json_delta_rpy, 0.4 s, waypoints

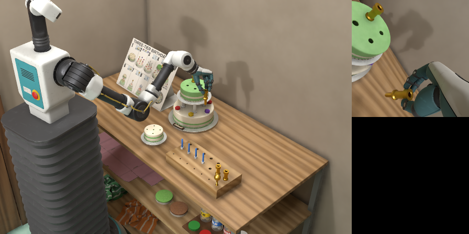R 583 -409 292, -3 -38 -93, 100 -6 0, 18, tips 15 29 125, 24 62 126, 7 63 126, -10 41 61, -22 41 54. Base. Camera -1005 -1460 1443, 65 50 -57, 61 -79 0

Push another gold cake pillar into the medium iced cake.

{"arm": {"position": {"x": 120.3, "y": 104.5, "z": 15.5}, "rotation": {"roll": -0.1, "pitch": -0.6, "yaw": 19.8}, "grip": 0.03, "thumb": {"thumb_x": -0.1, "thumb_y": 5.2, "thumb_z": -1.2}, "index": {"index_x": -0.4, "index_y": -2.3, "index_z": -0.6}, "middle": {"middle_x": -0.1, "middle_y": -2.5, "middle_z": -0.8}, "ring": {"ring_x": 0.0, "ring_y": 0.0, "ring_z": 0.2}, "little": {"little_x": 0.2, "little_y": 0.0, "little_z": 0.0}}, "base": {"forward": -0.2, "left": -0.1, "turn_left": 0.0}}
